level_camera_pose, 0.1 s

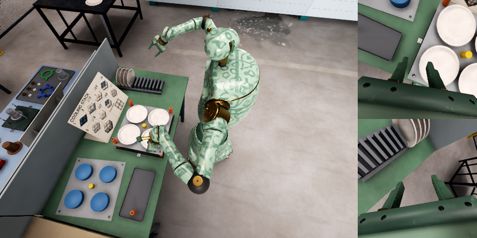R -218 883 1095, -64 76 10, -63 -60 50, 63. L -196 938 340, -42 91 0, 1 1 100, 42. Base. Camera 1127, -2 87 49, 100 2 0
R446721524436576510437440550063 L451735335458591500501501600042 B500500500

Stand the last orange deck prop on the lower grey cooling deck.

L451737322456590497496501600042
